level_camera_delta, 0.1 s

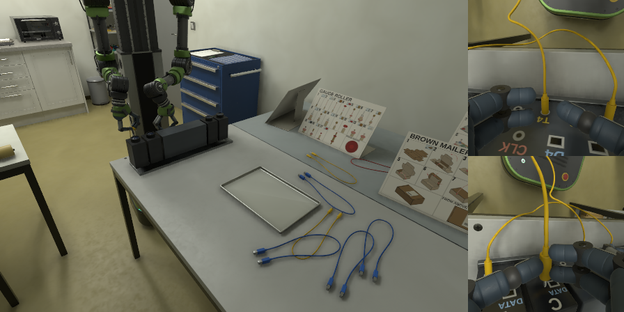R -499 615 1276, 31 92 24, 56 -38 74, 4, tips 0 -11 128, 12 11 130, -12 10 131. L -358 660 1352, -10 98 -17, 82 18 54, 19, tips 0 19 129, 12 -18 131, -12 -17 131. Base. Camera 1479, 1 51 86, 100 -3 0

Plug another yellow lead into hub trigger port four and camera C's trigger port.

R514536497490513510496t500503499i500496498m500498499 L512476543492504501500t500499500i500500501m500499500 B500500500
